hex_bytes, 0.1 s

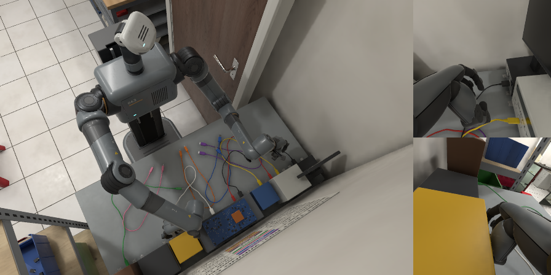R -53 1301 24, 6 95 -30, -99 2 -13, 4, tips 10 32 107, 25 60 109, 6 45 63, -14 43 56. L 440 1222 390, 24 92 -30, -62 -9 -78, 13, tips 17 -26 108, 26 -67 109, 6 -44 74, -13 -40 67. Base. Camera 1342, 7 93 36, 100 -7 0

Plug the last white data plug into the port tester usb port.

7B781980087C8377D5EB980C7E980180781E7FB80080381B8007FA813800800800800800800DD6800800800800800800800800800800800800800800800
